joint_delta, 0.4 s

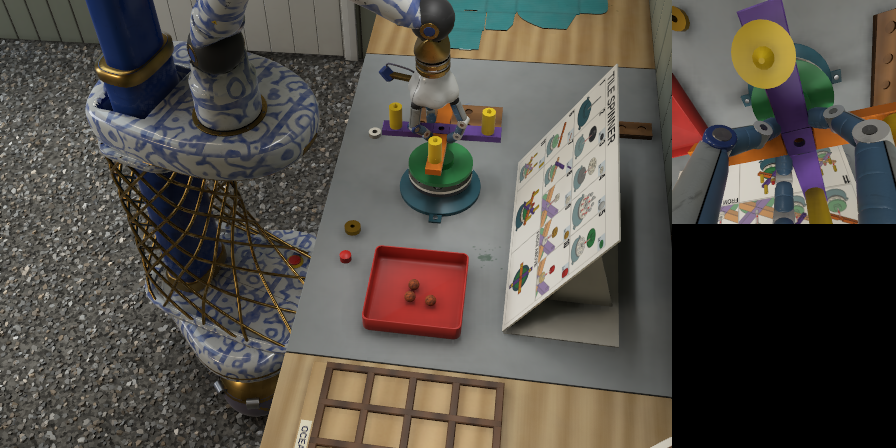R joints 31 26 41 98 -18 62 -46, 521 11 157, 1 3 -100, 48 88 3, 33, tips 0 -11 145, 27 16 146, -27 16 146. Torso joints 495. Base. Camera 983 -1106 1228, -36 58 -73, 89 46 -7

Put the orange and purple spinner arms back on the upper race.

R500504497513498482502486t500523485i465481480m535480479 B500500500
